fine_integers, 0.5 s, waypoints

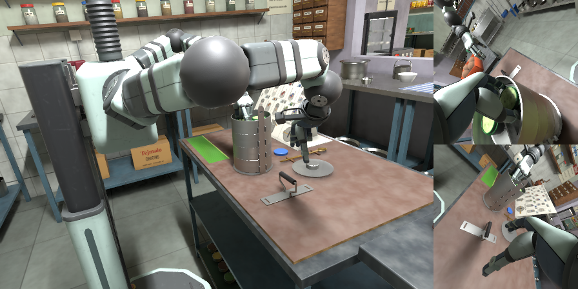R 442 -309 976, 1 1 -100, 37 93 1, 81, tips 13 -10 103, 20 89 104, 5 90 105, -8 34 55. L 438 6 972, -1 1 -100, -1 100 1, 35, tips 12 -7 105, 12 -71 105, 5 -38 53, -8 -35 47. Base. Camera 32 -829 1268, 32 87 -37, 92 -37 -9
44189,-30925,97635,5962,30725,127,8060,1280,-1030,10298,1989,8881,10402,526,8988,10534,-829,3397,5533,43769,635,97167,126,-31343,-89,3461,1160,-691,10463,1201,-7074,10535,514,-3751,5310,-822,-3521,4691,0,0,0

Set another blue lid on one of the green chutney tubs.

44186,-30904,97642,5961,30726,111,8060,1250,-1115,10330,1993,8869,10407,523,8992,10529,-827,3397,5543,43784,630,98573,125,-31343,-89,3898,1197,-412,10469,1200,-7395,10538,514,-3651,5810,-822,-3421,5190,15,20,-4
